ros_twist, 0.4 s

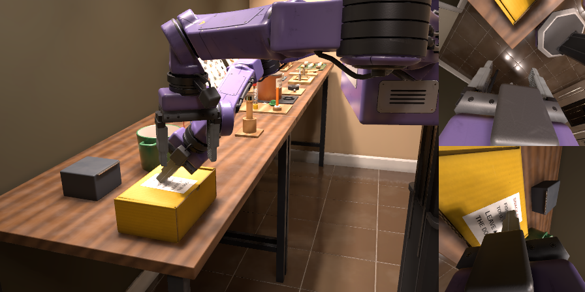R 557 95 100, 66 -15 -74, 72 -16 67, 0. L 448 299 231, 6 -4 -100, -91 -42 -4, 80. Base. Camera 277 1029 508, 14 -93 -33, -99 -14 -3

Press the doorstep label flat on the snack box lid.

right_twist: {linear: {x: 0.063, y: -0.013, z: 0.013}, angular: {x: 0.00, y: 0.00, z: 0.00}}
right_gripper: {position: 0.000}
left_twist: {linear: {x: 0.000, y: 0.000, z: 0.000}, angular: {x: 0.00, y: 0.00, z: 0.00}}
left_gripper: {position: 0.080}
cmd_vel: {linear: {x: 0.000, y: 0.000}, angular: {z: 0.000}}
